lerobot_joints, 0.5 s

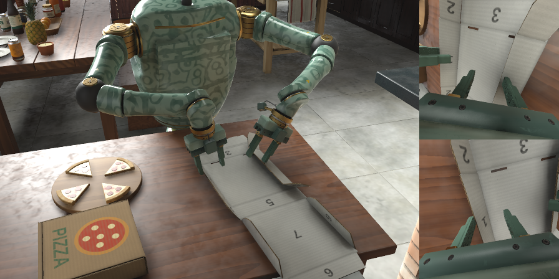R joints 91 33 -89 97 112 -93 93, 515 -106 59, 0 15 -99, 2 99 15, 59. L joints 92 34 -97 94 117 -60 67, 521 50 52, -1 -54 -84, 2 84 -54, 58. Torso joints 243. Base. Camera 1359 -467 718, -78 33 -53, 41 91 -3
{"right_j1.pos": 91.3, "right_j2.pos": 32.6, "right_j3.pos": -89.3, "right_j4.pos": 97.1, "right_j5.pos": 112.4, "right_j6.pos": -93.5, "right_j7.pos": 93.3, "right_grip.pos": 54, "left_j1.pos": 92.3, "left_j2.pos": 34.4, "left_j3.pos": -97.1, "left_j4.pos": 94.2, "left_j5.pos": 117.1, "left_j6.pos": -59.5, "left_j7.pos": 66.8, "left_grip.pos": 53, "t1.pos": 242.7, "forward.pos": 0.0, "left.pos": 0.0, "turn_left.pos": 0.0}

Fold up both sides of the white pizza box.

{"right_j1.pos": 83.9, "right_j2.pos": 35.1, "right_j3.pos": -80.9, "right_j4.pos": 97.8, "right_j5.pos": 111.0, "right_j6.pos": -80.4, "right_j7.pos": 82.9, "right_grip.pos": 51, "left_j1.pos": 90.6, "left_j2.pos": 34.0, "left_j3.pos": -96.5, "left_j4.pos": 93.5, "left_j5.pos": 117.3, "left_j6.pos": -58.0, "left_j7.pos": 65.2, "left_grip.pos": 52, "t1.pos": 242.1, "forward.pos": 0.0, "left.pos": 0.0, "turn_left.pos": 0.0}
